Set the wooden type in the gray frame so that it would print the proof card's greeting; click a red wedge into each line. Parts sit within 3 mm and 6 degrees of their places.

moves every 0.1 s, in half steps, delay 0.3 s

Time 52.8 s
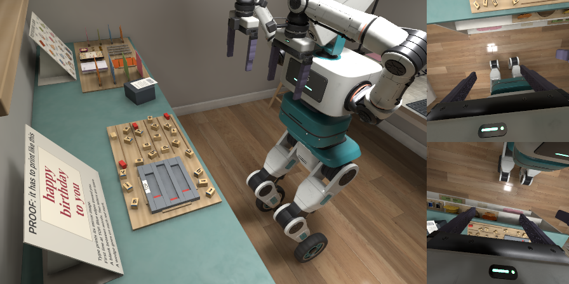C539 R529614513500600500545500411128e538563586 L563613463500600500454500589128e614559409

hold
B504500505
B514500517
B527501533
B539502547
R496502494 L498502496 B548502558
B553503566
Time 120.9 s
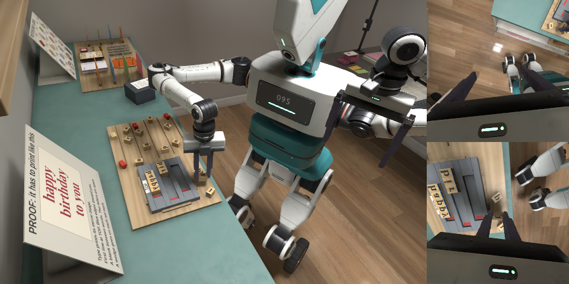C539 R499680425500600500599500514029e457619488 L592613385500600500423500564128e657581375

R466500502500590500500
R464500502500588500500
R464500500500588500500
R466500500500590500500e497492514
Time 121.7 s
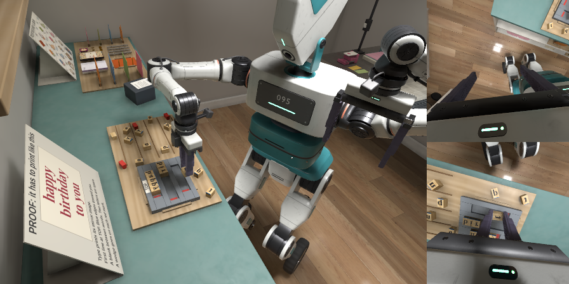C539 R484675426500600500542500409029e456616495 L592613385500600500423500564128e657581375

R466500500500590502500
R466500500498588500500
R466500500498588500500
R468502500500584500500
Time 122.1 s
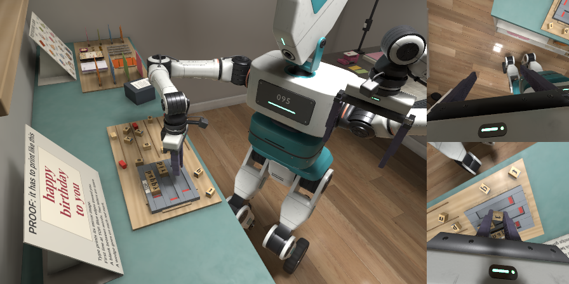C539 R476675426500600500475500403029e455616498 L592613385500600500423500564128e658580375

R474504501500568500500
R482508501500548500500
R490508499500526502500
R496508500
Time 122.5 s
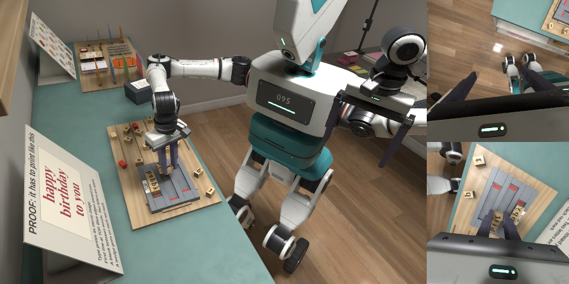C539 R469676426500600500421500439029e455616500 L592613385500600500423500564128e658580375

R500508500500502500500
R500510500
R500508500
hold
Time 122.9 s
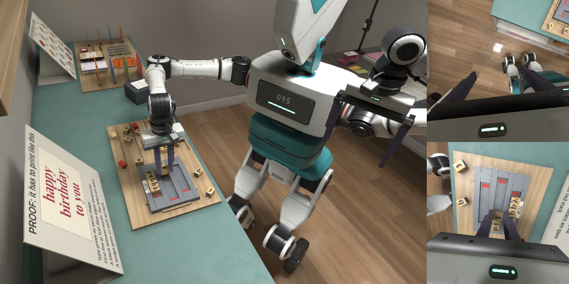C539 R466677426499600500409499459029e455617500 L592613385500600500423500564128e658580375

hold
hold
R500512500
R500524500e500504500
R500526500e500502500
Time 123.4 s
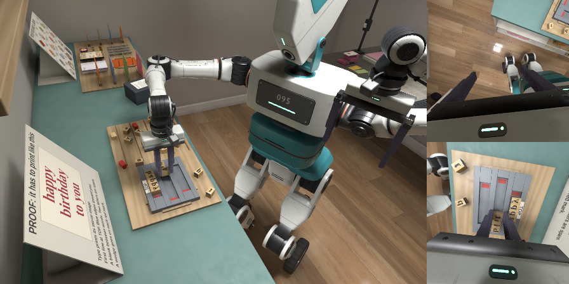C539 R466679426500600500408500460029e455618500 L592613385500600500423500564128e658580375

R500520500
R500518500
R500514502
R498508504
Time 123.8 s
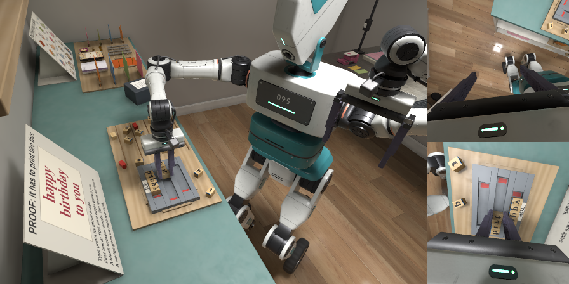C539 R466683426500600500409500460029e455618501 L592613385500600500423500564128e657580375

R498502504500500500510
R498500502500500500509
R500500500
hold
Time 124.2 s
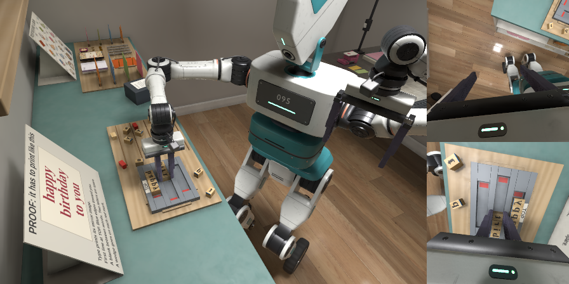C539 R466686427500600500409500460029e454619501 L592613385500600500423500564128e657580375

hold
R500500500
hold
hold
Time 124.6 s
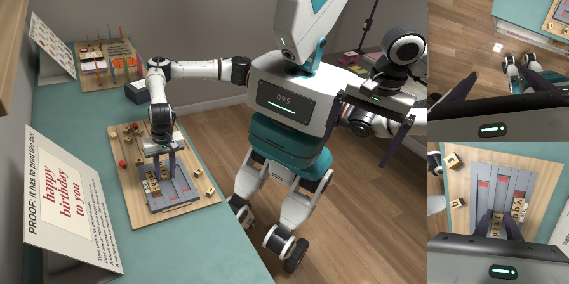C539 R466686427500600500409500460038e454619501 L592613385500600500423500564128e657580375

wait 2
R500490500
R500478502500498500500
R499468510500492500500
R497464524500482500500
R493472554500460500500
R492482582500438500503
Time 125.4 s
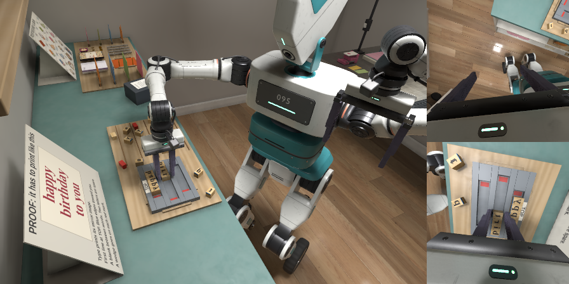C539 R466683427500600500409500458038e454619502 L592613385500600500423500564128e657580375

R489492600502424500500
R488498608502416500500
R490500610502414498500
R488500610502414498500
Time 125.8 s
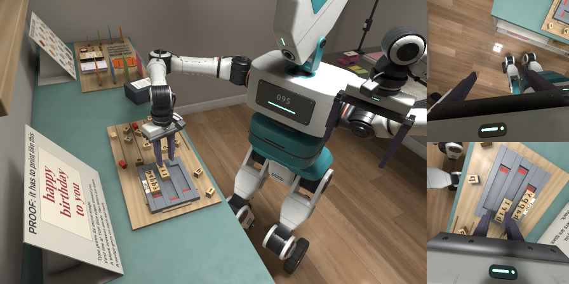C539 R465677441499600499429499429038e454617513 L592613385500600500423500564128e658581375

R488500612502414500500
R488502612502414500500
R488502612502414500500
R488500610502414500500
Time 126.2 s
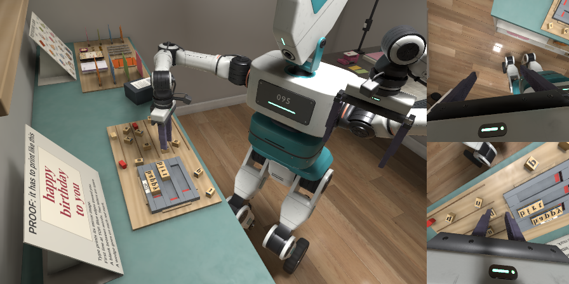C539 R462677465500600499487499401041e459619537 L592613385500600500423500564128e658581375

R488502608502416500500e572508588
R491506604504420500500e574512576
R492512584502434500500e563510557 Le498502500
R493518558502452500500e548504537
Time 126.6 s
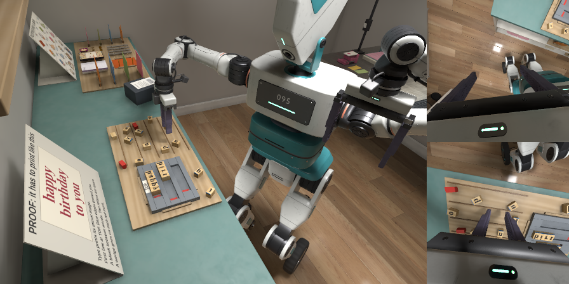C539 R460677489500600499549499413041e472620561 L592613385500600500423500564128e658581375

R496520530502474500500e527502517
R499518512502490500500
R498516502
R500514500
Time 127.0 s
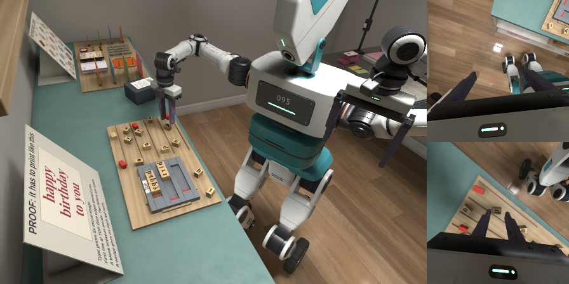C539 R459680505500600499582500442041e487622574 L592613385500600500423500564128e657581375

hold
R500502500
hold
hold
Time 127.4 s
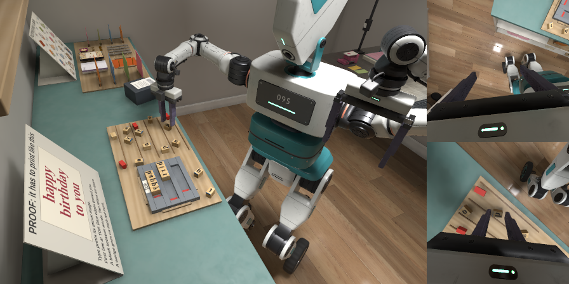C539 R459683506500600500583500444041e488622575 L592613385500600500423500564128e657581375

R498516500
R498530500500502500460
R500524500
hold
hold
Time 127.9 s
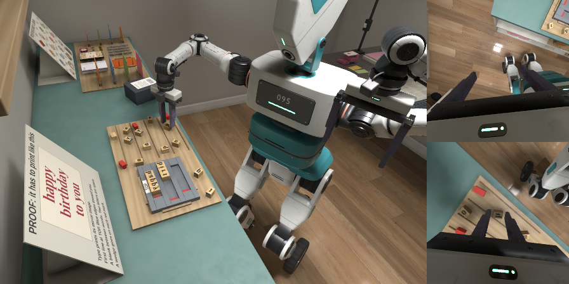C539 R459686506500600500583500444041e488621575 L592613385500600500423500564128e657581375

hold
hold
R500496500
R500484500
R500468498
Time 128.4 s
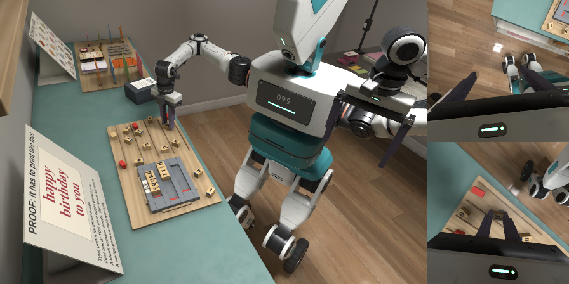C539 R459688506500600500582500443029e488621575 L592613385500600500423500564128e657581375

R501452490500508500500
R503446474500518500500
R507456444500540500500
R510472414500562498500
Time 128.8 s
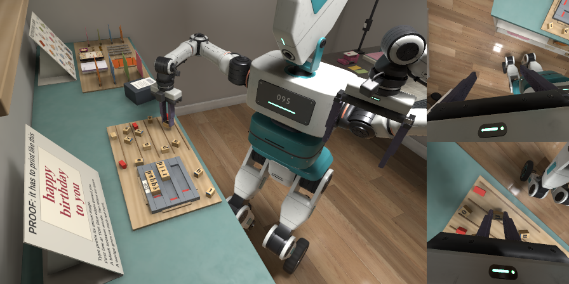C539 R459683506500600500582500443029e488621575 L592613385500600500423500564128e657581375

R513488395500576498500
R516496385500582500500
R516500383500586500500
R516500383498588500500e442490389
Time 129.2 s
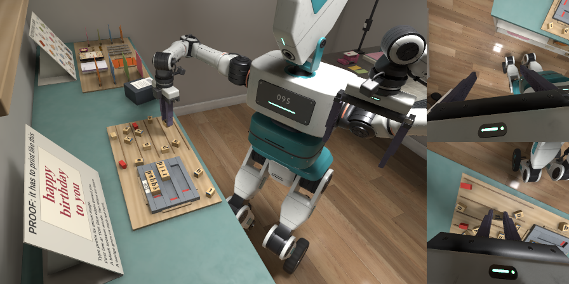C539 R460675494500600500562500422029e477620566 L592613385500600500423500564128e657581375

R514500383496588500500e456484390
R514500383496586502500e464490384
R514500383498586502500e474490381
R514500383498586500500
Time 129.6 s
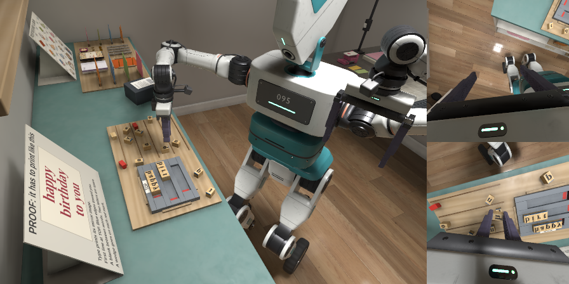C539 R463674465500600501495501400029e461619542 L592613385500600500423500564128e657580375

R514500385498586500500
R514504391498582502500
R509510410498566502500
R505514436498546502500
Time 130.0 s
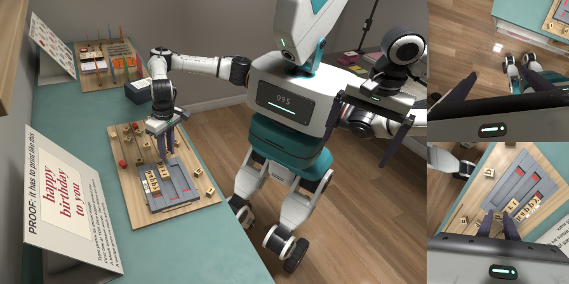C539 R467674440501600501436501423029e454616516 L592613385500600500423500564128e657581375

R502512468498526502500
R499510490
R498512498498502500500
R498512500
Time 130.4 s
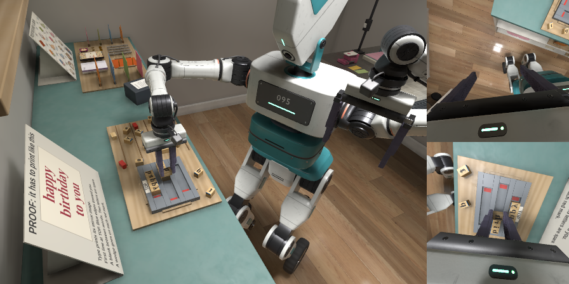C539 R469676422500600501409501458029e455616496 L592613385500600500423500564128e657581375

R498508500
hold
hold
hold
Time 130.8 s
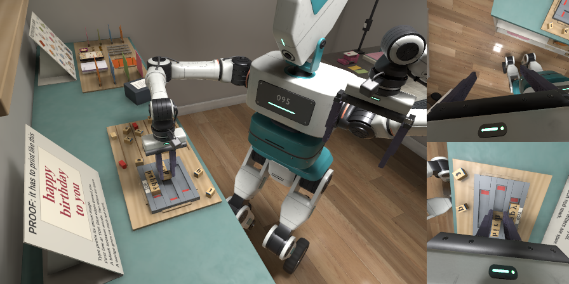C539 R468679422500600500409500460029e455617495 L592613385500600500423500564128e657581375

R500512500
R500524500
R500526500
R500520502
R500518502
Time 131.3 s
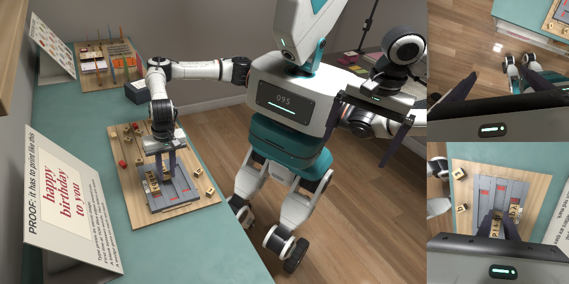C539 R468680422500600500409500460029e455617495 L592613385500600500423500564128e657581375

R500516502
R498508502
R498502504500500500510
R498500502500500500509
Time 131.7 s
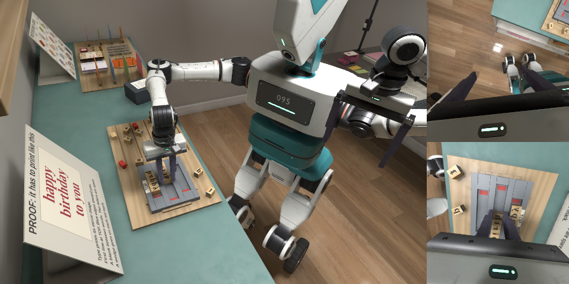C539 R468685422500600500409500460029e455619496 L592613385500600500423500564128e657581375

hold
R500500500
hold
hold
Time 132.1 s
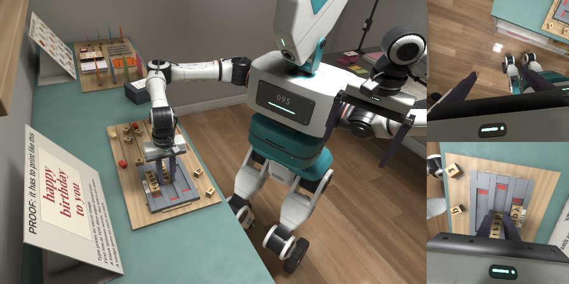C539 R468686423500600500409500460029e455620496 L592613385500600500423500564128e657581375

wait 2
R500492500
R500482500
R504472502500508500500
R508470504500520500500
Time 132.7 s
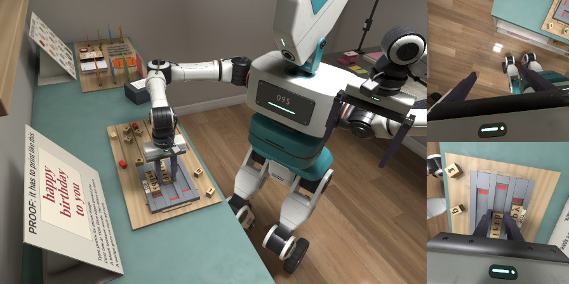C539 R468686423500600500409500460038e455620496 L592613385500600500423500564128e657581375

R516476509500542500500
R521484513500564500500
R527492515500578500500
R529498518500586500500e500488508
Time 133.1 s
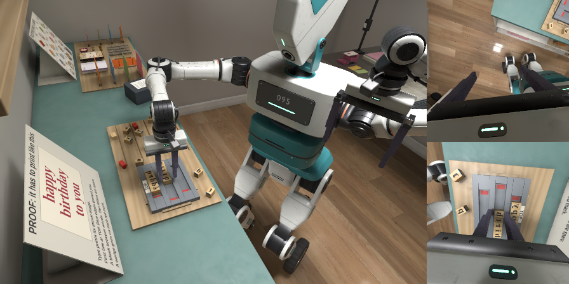C539 R469681423500600500406500466038e455618497 L592613385500600500423500564128e657581375

R531500518500588500500e500490506
R531500518500588500500e500494506
R531500518500590498500
R531500518500590498500
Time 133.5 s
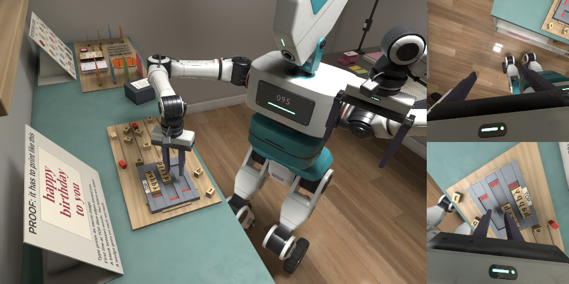C539 R475678427500600500404500529038e455616499 L592613385500600500423500564128e657581375

R531500518500590500500
R531500518500590500500
R531500518500588498500
R531500518500588498500
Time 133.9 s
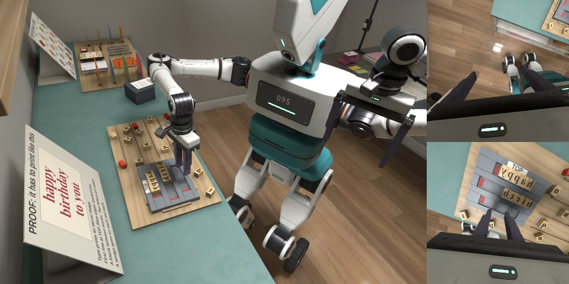C539 R482678430500600500444500583038e455615500 L592613385500600500423500564128e657581375

R531502518502588500500
R529504516502584500500
R523510513500568500500e500494500
R518514509500548498500
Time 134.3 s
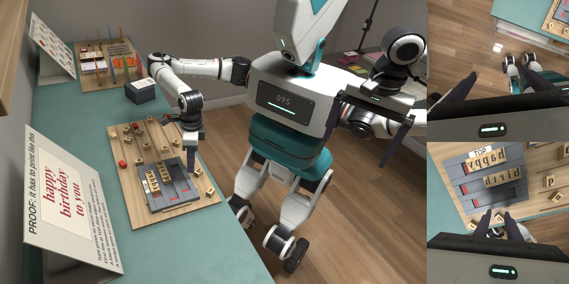C539 R489678434500600499508501600038e455615501 L592613385500600500423500564128e657581375

R510514505500526498500
R504514502
R500512500
R500512500500500500500
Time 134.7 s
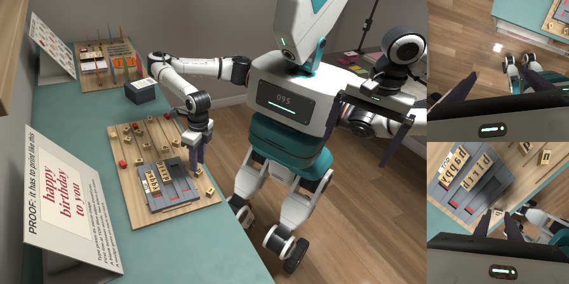C539 R494681437500600500551500586038e455614501 L592613385500600500423500564128e657581375

hold
R500502500
hold
hold
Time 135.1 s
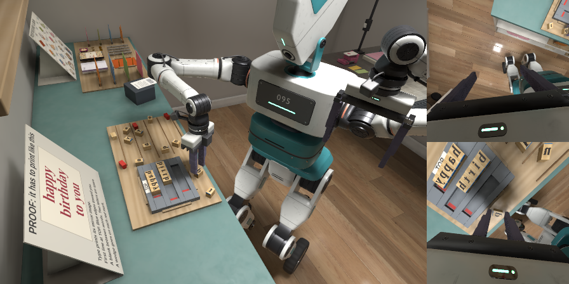C539 R494683437500600500552500585038e455616501 L592613385500600500423500564128e657581375

R500516500
R500532500500500500462
R500524500
R500508500
hold
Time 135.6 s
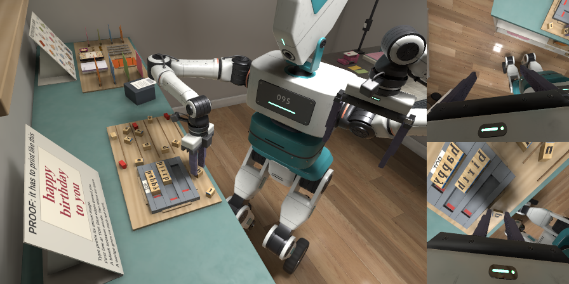C539 R494686437500600500552500585038e455616501 L592613385500600500423500564128e657581375

hold
hold
hold
hold
R500498500
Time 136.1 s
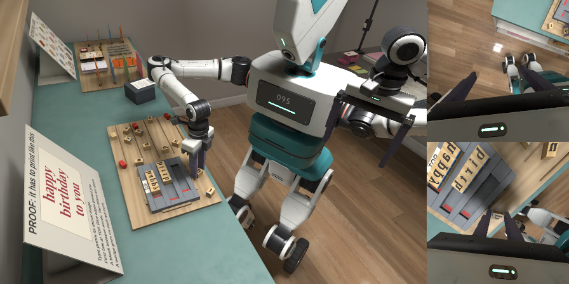C539 R494688437500600500552500585032e454618501 L592613385500600500423500564128e657581375

R500486500
R500470500
R498456498500492500500
R494450496502480500500
R487458489502458500500
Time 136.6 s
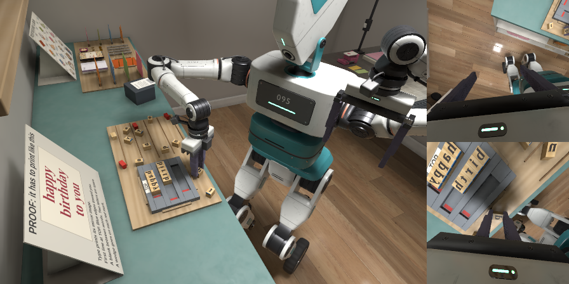C539 R494687437500600500552500585029e454617501 L592613385500600500423500564128e657581375

R479474483500436500500
R475488477500422500500
R473498477500416500500e500498494
R471500476498412500500
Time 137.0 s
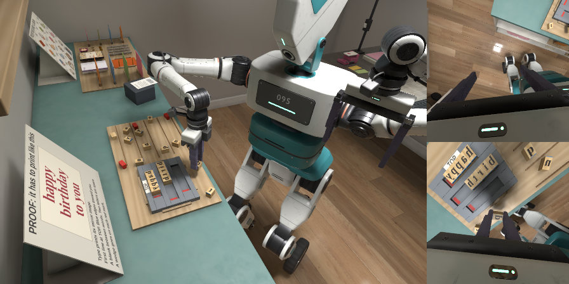C539 R492677436500600500537500593029e455614500 L592613385500600500423500564128e657581375

R471500476498410500500
R471500476500410500500
R471500474500412502500
R471500474498412502500
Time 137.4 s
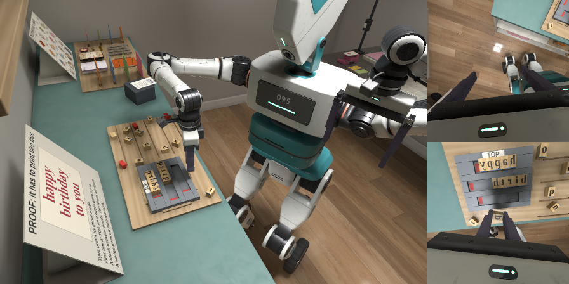C539 R486675431500600500475500597029e455614499 L592613385500600500423500564128e657581375

R473500477498410500500
R473500477500410500500
R471502476500412500500
R471502476498412500500e503496490
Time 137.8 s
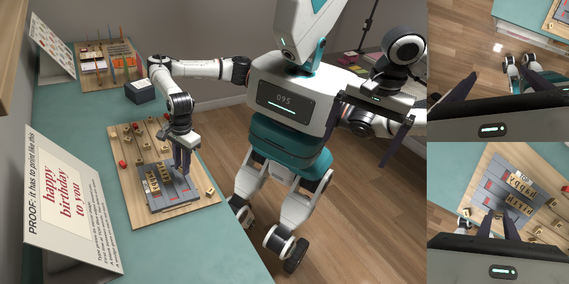C539 R480675425500600500420500560029e455615496 L592613385500600500423500564128e657581375

R473502477498416500500
R479502481500432502500
R485508487500452502500
R492508494500474500500
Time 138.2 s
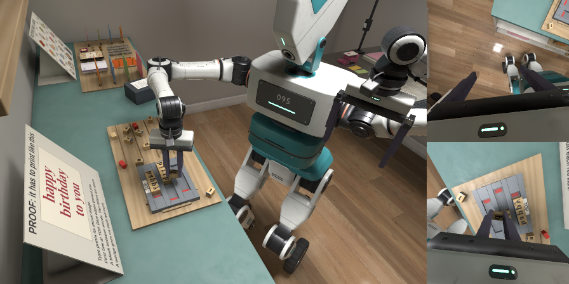C539 R474676420501600500400501497029e456616493 L592613385500600500423500564128e657581375

R498506498
R500508500500498500500
R500512500
hold
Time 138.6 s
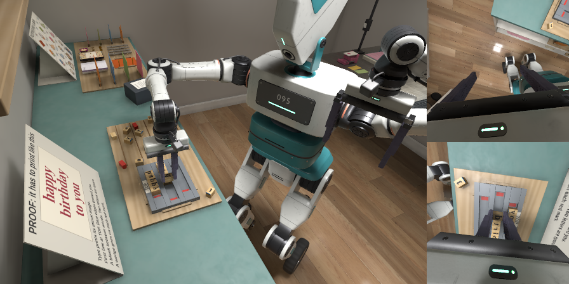C539 R470677417500600500408500461029e456616491 L592613385500600500423500564128e657581375

hold
R500500500
hold
R500502500
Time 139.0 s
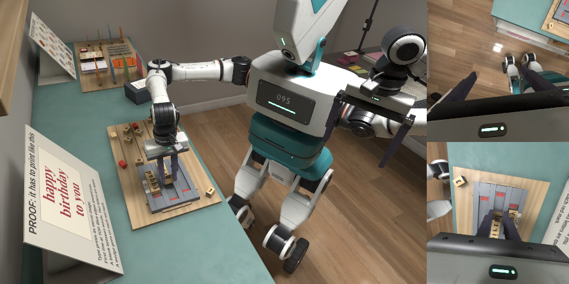C539 R470679417500600500409500459029e456617491 L592613385500600500423500564128e657581375

R500512500
R500522500
R500524498
R502522500
R500518500
R498514502498502500500
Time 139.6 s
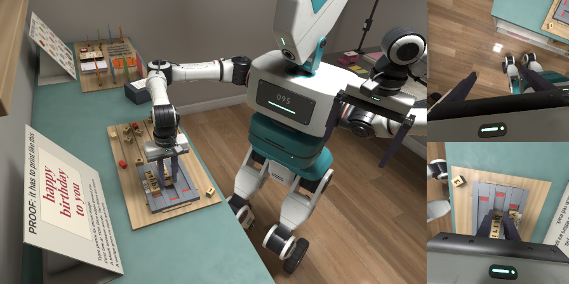C539 R470681417500600500409500460029e456618491 L592613385500600500423500564128e657581375

R498510504
R500504504500500500510
R500500502502500500509
R500500502
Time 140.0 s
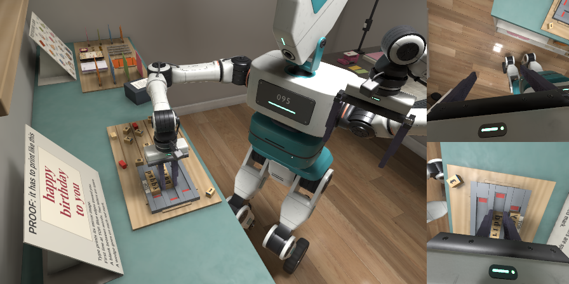C539 R470685417500600500408500460029e456620491 L592613385500600500423500564128e657581375

R500500500500500500500
R500500500
hold
hold
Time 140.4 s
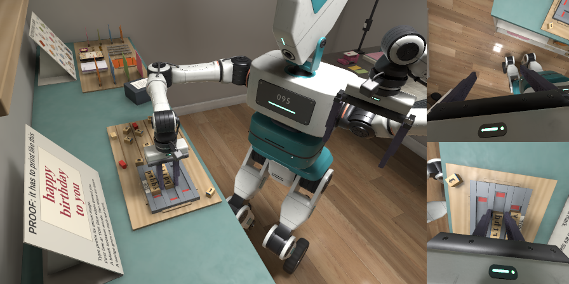C539 R470686418500600500408500460038e456620491 L592613385500600500423500564128e657581375

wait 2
R500490500
R498478502
R493468510500496500500
R483464523500492500500
R463470552500482500500
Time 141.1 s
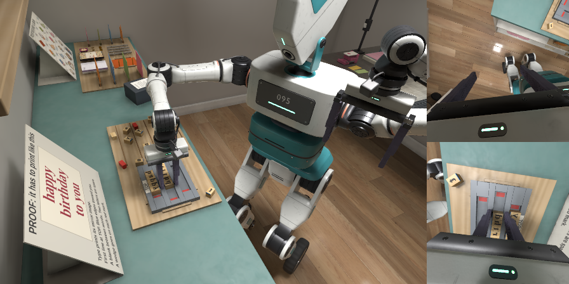C539 R470684418500600500408500460038e456620492 L592613385500600500423500564128e657581375

R446482579500472500500
R431492597500468500500
R425496602500466500500
R422500606502464500500
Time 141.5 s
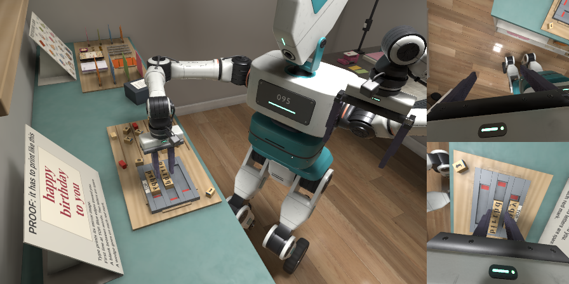C539 R465678426500600500413500451038e455617498 L592613385500600500423500564128e657581375

R424502608502462500500
R424502608502462500500
R424500608502464500500
R422500606502464500500
